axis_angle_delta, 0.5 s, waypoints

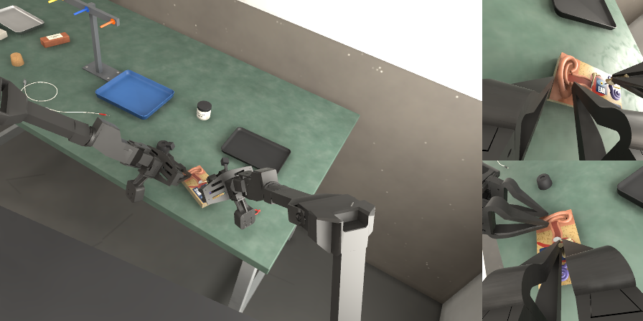R 467 -72 46, 39 63 -67, 85 -52 1, 3. L 478 5 25, 56 -49 -66, -49 -85 21, 25. Camera -193 -275 849, 69 14 -71, 35 -92 16

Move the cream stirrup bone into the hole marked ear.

right position: 0.1 0.0 -0.2; rotation: 0.74 -0.67 0.00 0.1; gripper: 0.0
left position: 0.0 0.0 0.0; gripper: 1.5
